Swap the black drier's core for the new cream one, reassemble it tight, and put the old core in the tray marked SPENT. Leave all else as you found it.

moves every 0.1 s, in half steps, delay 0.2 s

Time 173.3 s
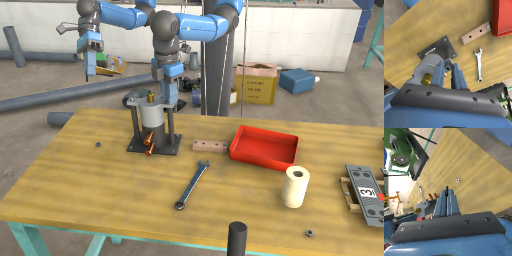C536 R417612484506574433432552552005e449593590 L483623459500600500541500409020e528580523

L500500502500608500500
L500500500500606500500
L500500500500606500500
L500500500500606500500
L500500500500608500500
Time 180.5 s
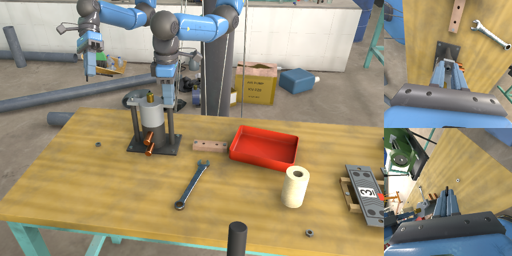C536 R417612484506574433432552552005e449593590 L483623459500600500471500404020e528580523

L500500500500606500500
L500500500500606500500
L500500502500608500500
L500498502500604500480
L502498500500580500500
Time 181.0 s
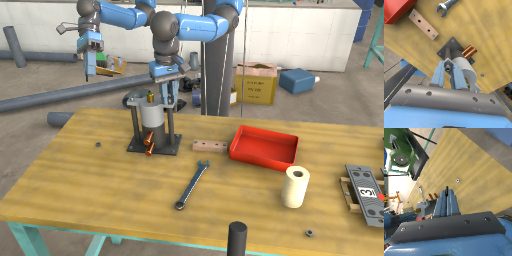C536 R417612484506574433432552552005e449593590 L483623459500600500401500484020e528580523

L502500500500550500500
L500500500500508500500
L500500500500470500500
L500500500500432500500
L500500500500404500500
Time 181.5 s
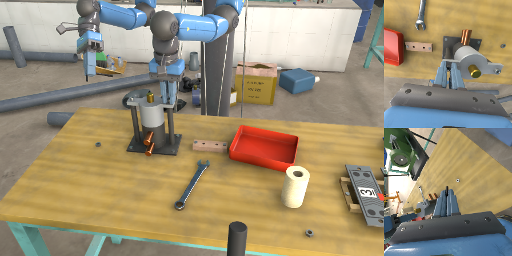C536 R417612484506574433432552552005e449593590 L483623459500600500402500518012e528580523

L502500500500394500500
L502500500500394500500
L502500500500394500500
L500500500500392500500
L500500500500392500500
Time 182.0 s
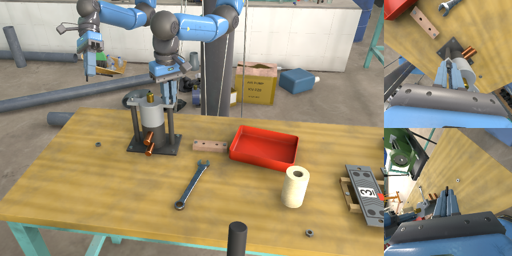C536 R417612484506574433432552552005e449593590 L483623459500600500425500434012e528580523

L500500500500394500500
L500500500500394500500
L502500500500394500500
L502500500500392500500
L502500500500392500500
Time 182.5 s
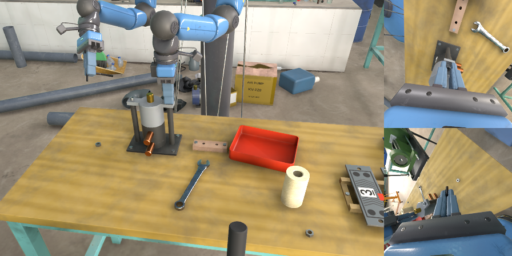C536 R417612484506574433432552552005e449593590 L483623459500600500517500401012e528580523

L500500500500394500500
L500500500500392500500
L500500500500392500500
L502500500500394500500
L502500500500394500500
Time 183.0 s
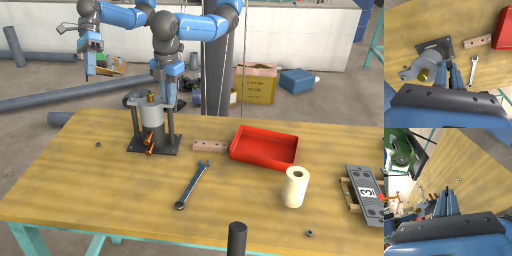C536 R417612484506574433432552552005e449593590 L483623459500600500593500463012e528580523

L502500500500392500500
L500500500500392500500
L500500500500394500500
L500500500500394500500
L500500500500392500500
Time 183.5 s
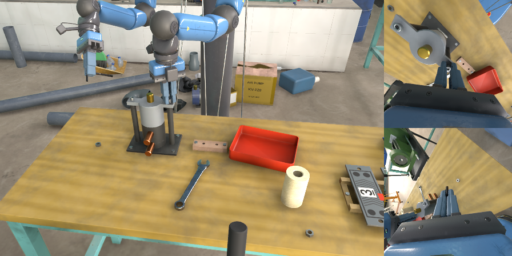C536 R417612484506574433432552552005e449593590 L483623459500600500581500559012e528580523

L500500500500392500500
L500500500500394500500
L502500500500394500500
L502500500498398500500
L500500500498420500500
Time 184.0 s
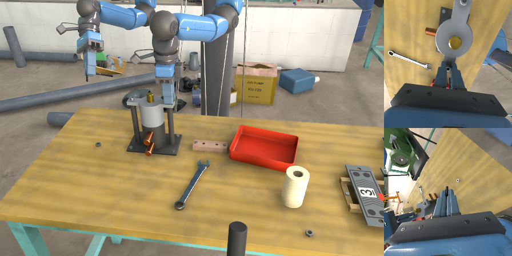C536 R417612484506574433432552552005e449593590 L483623459500600500493500600012e528580523

L500500500500446500500
L500496500500472500500
L500492500
L500492500
hold
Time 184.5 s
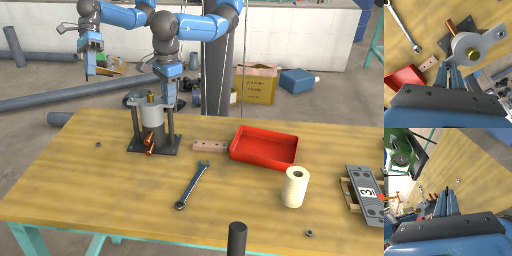C536 R417612484506574433432552552005e449593590 L483622459500600500442500581012e528580523

hold
hold
L500492502
L500484502
L500478500
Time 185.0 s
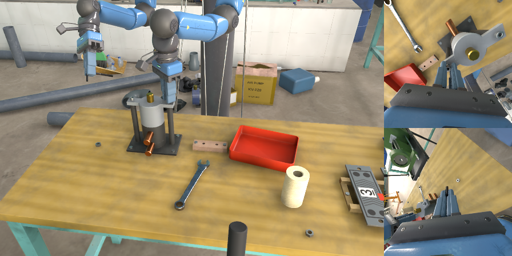C536 R417612484506574433432552552005e449593590 L483621459500600500442500581012e528580523

L502476500500502500500
L504476498496516502500
L512478496492532506500
L536490493494552504500
L562502490494570500500
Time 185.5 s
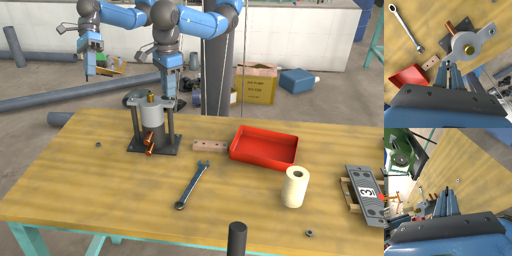C536 R417612484506574433432552552005e449593590 L484615459498600497452502588012e529580524

L576514489498576496500
L584526489502576494500
L586534489504576494500
L582540491504576494500
L574552493502578494500
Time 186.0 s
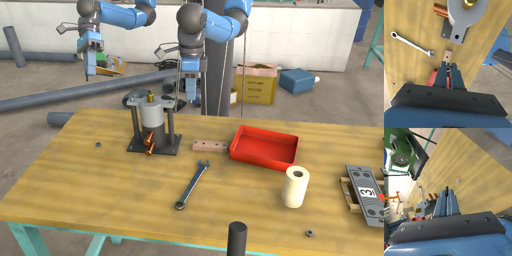C536 R417612484506574433432552552005e449593590 L505620456498600498520503598012e539585526

L564560492502580498500
L548568494502582498500
L532572495500586500500
L516572499498590500500
L504566500498594500500
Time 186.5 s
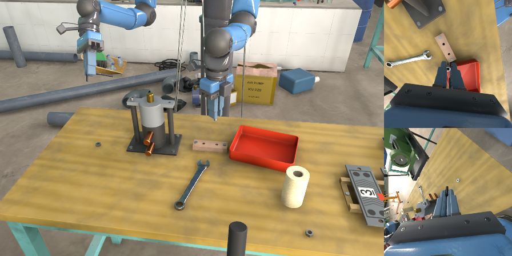C536 R417612484506574433432552552005e449593590 L520637454500600501582500557012e546587529

L500556500500594500500
L500548500500590500500
L500536500500568500500
L500526500500540500500
L500514500498522500500
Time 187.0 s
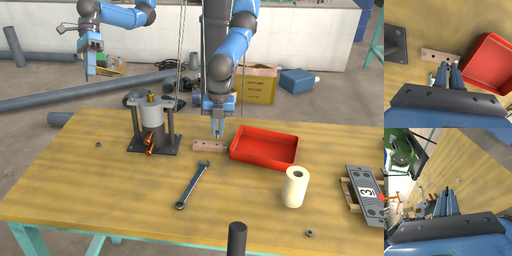C536 R417612484506574433432552552005e449593590 L521653454500600500598500479012e546587529

L500508500498512500500
L500504502500506500500
hold
hold
hold
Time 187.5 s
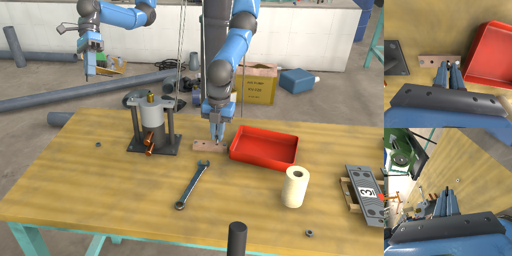C536 R417612484506574433432552552005e449593590 L521655454500600500595500468012e546587529

hold
L500504502
L498510502
L498514502
L500512500
L500512500
L500512500
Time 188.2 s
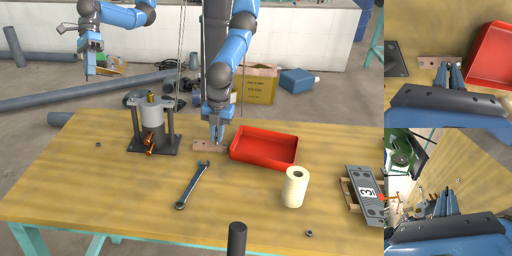C536 R417612484506574433432552552005e449593590 L521658454500600500595500468012e546587529

L500510500
L500510502
L500506500
hold
hold
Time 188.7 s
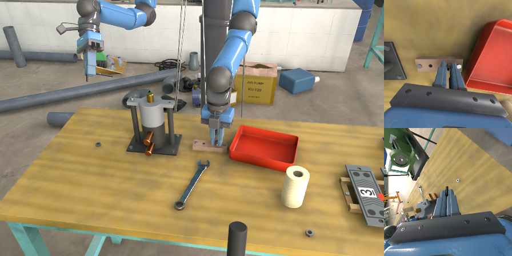C536 R417612484506574433432552552005e449593590 L520661454500600500595500468012e546587529

hold
hold
hold
L502500502
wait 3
L500500500500500500510
L500500500500500500508
hold
hold
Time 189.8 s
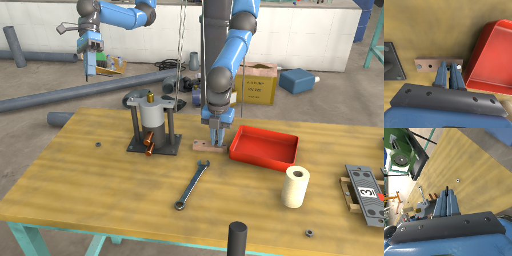C536 R417612484506574433432552552005e449593590 L521661454500600500595500468015e546587529

L502492500500508500500
L500476500500524500500
L500452500500542500500
L500426500500560500500
L498406500500572500500
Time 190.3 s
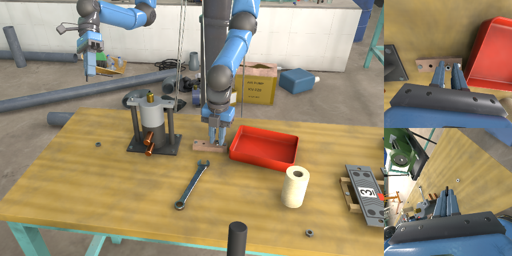C536 R417612484506574433432552552005e449593590 L521657454500600500590500457020e546588530

L494396502500576500500
L478398503500578500500
L456406506500584500500
L434418508498590500500
L418434507494592500500
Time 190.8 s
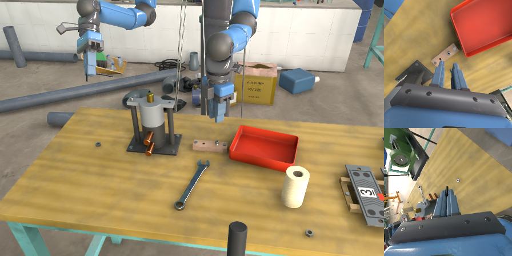C536 R417612484506574433432552552005e449593590 L516629455499600499533499406020e544587528

L404450503496594500500
L398464498500596498500
L396476492502594496500
L395484484504592496500
L395490484504590498500
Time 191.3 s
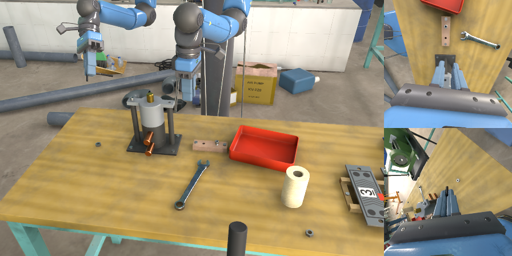C536 R417612484506574433432552552005e449593590 L493616455499600498455498411020e531579521

L394494490502590500500
L397500512500592502500
L406504541500594502500
L424512553498592502500
L446522548498588502500
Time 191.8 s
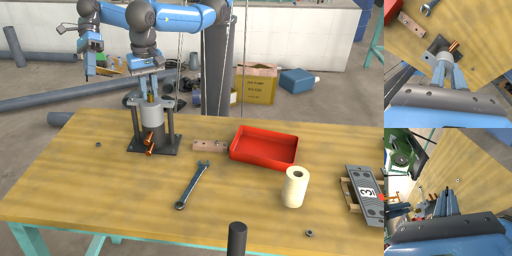C536 R417612484506574434432552552005e449593590 L464615455500600501403501478020e514567516

L471534533500574500500
L488536514500554500500
L498528500500532502480
L502514498500514502500
hold
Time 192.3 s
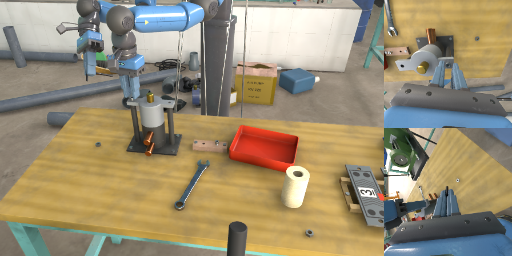C536 R417612484506574433432552552005e449593590 L453622464500600500410501544020e511567520

hold
hold
hold
hold
hold
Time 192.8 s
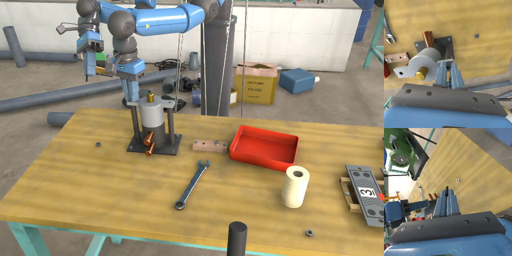C536 R417612484506574433432552552005e449593590 L453624464500600500412500547012e511568520

L502498500500482500500
L502498500500458500500
L502498500500430500500
L502498500500406500500
L502498500500394500500
L502498500502390500500
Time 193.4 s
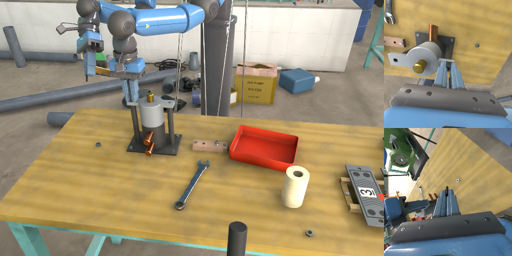C536 R417612484506574433432552552005e449593590 L453624464500600500400500499012e511568520

L502498500502390500500
L502498500500390500500
L504498500500392498500
L504498500500392498500
L504498500500390500500
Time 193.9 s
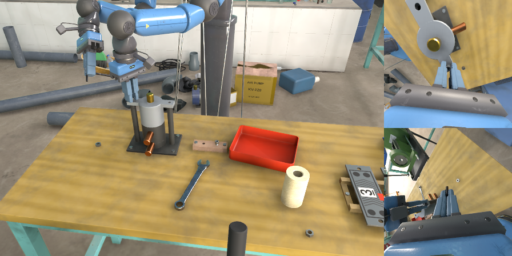C536 R417612484506574433432552552005e449593590 L453623463500600500458500409012e511568519

L504498500500390500500
L504498502500392500500
L504498502500392500500
L504498502502390498500
L504498502502390498500
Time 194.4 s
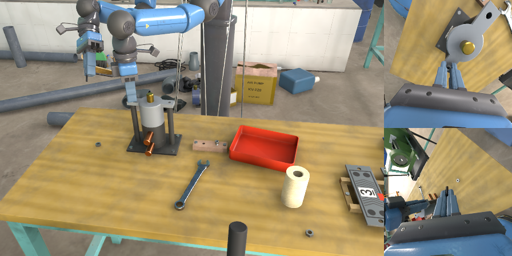C536 R417612484506574433432552552005e449593590 L453623463499600499547500412012e511568520

L504498502500392500500
L504498502500392500500
L504498502500390500500
L502498502500390500500
L502498502502392500500
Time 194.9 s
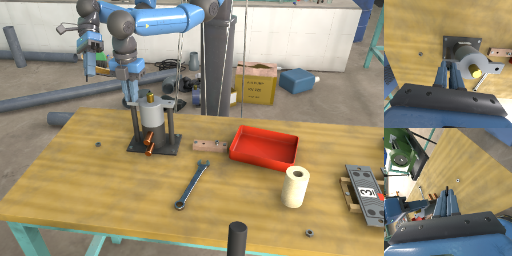C536 R417612484506574433432552552005e449593590 L453623463500600500600500495012e511568519

L502498502502392500500
L502498502500392500500
L502498502500392500500
L502498502500392500500
L502498502500392500500
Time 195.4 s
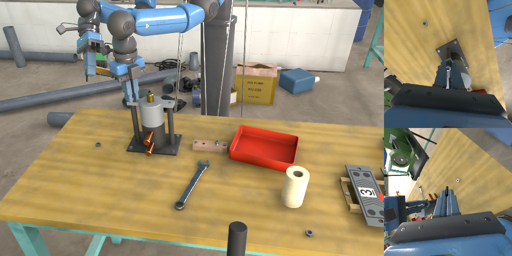C536 R417612484506574433432552552005e449593590 L453623463500600500556500583012e511567519

L502498502500392500500
L502498502500396500510
L500498502500418500508
L500498502500446500500
L500498500500474500500
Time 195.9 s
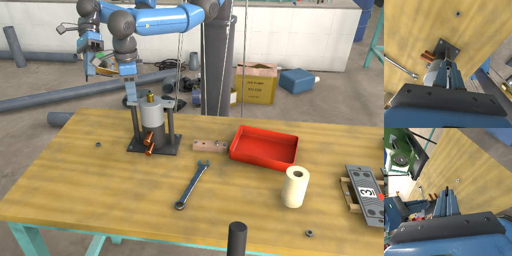C536 R417612484506574433432552552005e449593590 L453623463500600500466500594012e511568520

L500498500
hold
L500498500500500500500
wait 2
L500500500500518500500
L500500500500542500500
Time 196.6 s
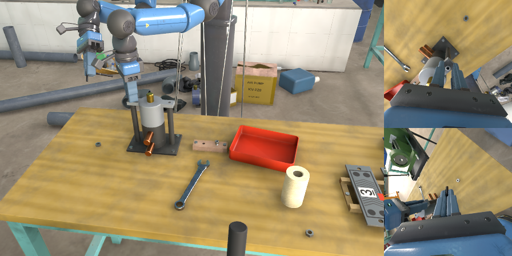C536 R417612484506574433432552552005e449593590 L453623463500600500455500589020e511567519

L500500500500570500500
L500500500500594500500
L500500502500606500500
L500498502500608500500
L502498500500608500500
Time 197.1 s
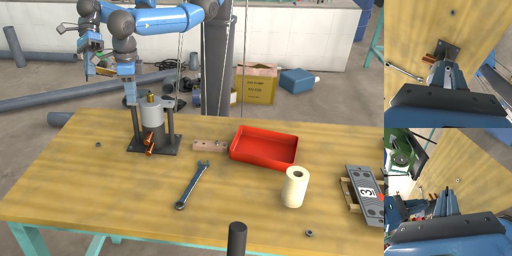C536 R417612484506574433432552552005e449593590 L453623463500600500514500599020e511567519

L502500500500608500500
L500500500500608500500
L500500500500608500500
L500498500500608500500
L500498502500608500500
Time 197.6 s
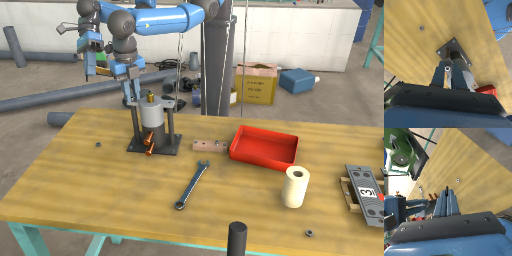C536 R417612484506574433432552552005e449593590 L453623463500600500592500539020e511567519

L500498502500608500500
L500500500500608500500
L500500500500608500500
L500500500500608500500
L502500500500608500500
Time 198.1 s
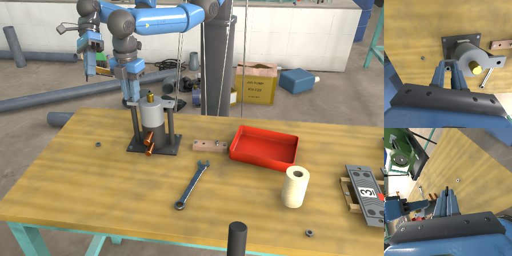C536 R417612484506574433432552552005e449593590 L453623463500600500581500442020e511567519

L502498500500608500500
L500498500500608500500
L500500500500608500500
L500500502500608500500
L500500502500608500500
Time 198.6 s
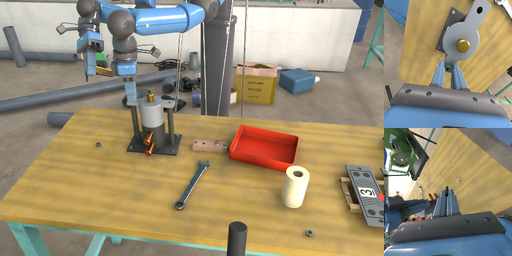C536 R417612484506574433432552552005e449593590 L453623463500600500492500400020e511567519

L500498500498608500500
L500498500498608500500
L500500500500608500500
L500500500500608500500
L500498500500608500500
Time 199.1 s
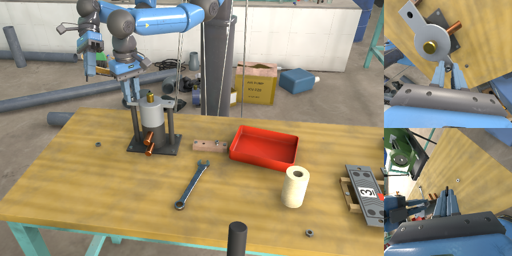C536 R417612484506574433432552552005e449593590 L453623464500600500411500455020e511567519

L502500502500604500480
L502500500500580500500
L500500500500550500500
L500498500500508500500
L500498500500470500500
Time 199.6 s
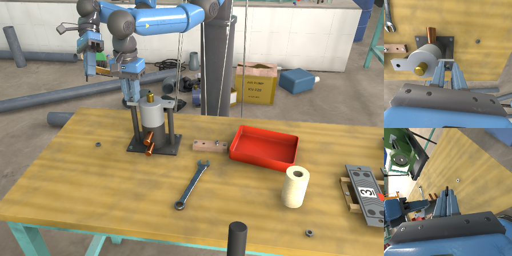C536 R417612484506574433432552552005e449593590 L454623463500600500408500540020e511567519

L502498500500432500500
L502498500500404500500
L502498500500394500500
L502498500500392500500
L502498500500392500500
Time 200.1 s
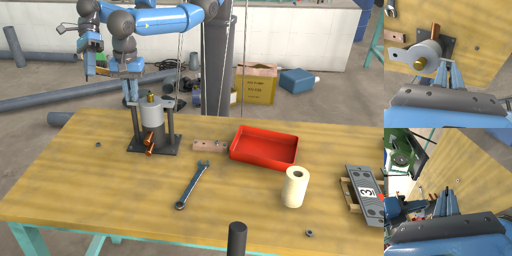C536 R417612484506574433432552552005e449593590 L453623463500600500401500488012e511567519

L502498500500392500500
L502498500500392500500
L502498500500392500500
L502498500500392500500
L502498500500392500500
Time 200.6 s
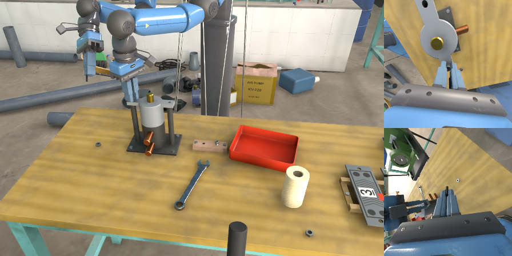C536 R417612484506574433432552552005e449593590 L453623463500600500468500405012e511567519

L502498500500392500500
L502498502500392500500
L502498502500392498500
L502498502500392498500
L502498502500392500500
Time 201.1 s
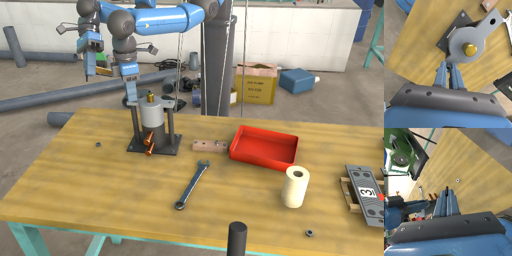C536 R417612484506574433432552552005e449593590 L453623463500600500564500423012e511567519

L502498502500392500500
L502498502500392500500
L502498502500392500500
L502498502500392500500
L502498502500392500500
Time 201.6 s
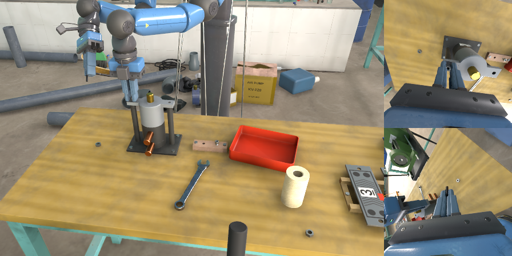C536 R417612484506574433432552552005e449593590 L453623463500600500600500505012e511567519

L502498502500392500500
L502498502500392500500
L502498502500392500500
L502498502500392500500
L502498502500392500500
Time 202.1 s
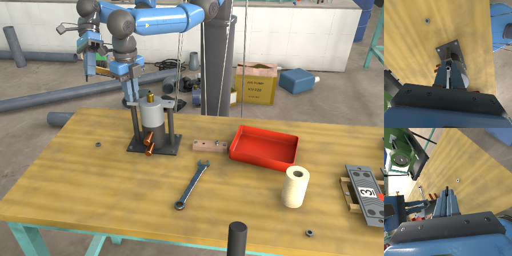C536 R417612484506574433432552552005e449593590 L453623463500600500548500588012e511567519

L502498502500396500510
L502498502500420500508
L502498500500446500500
L502498500500472500500
hold
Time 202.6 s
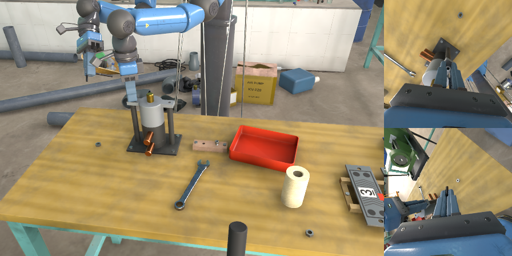C536 R417612484506574433432552552005e449593590 L453623463500600500459500591015e511567519

hold
hold
hold
hold
L498498502500518500500
L498498502500542500500
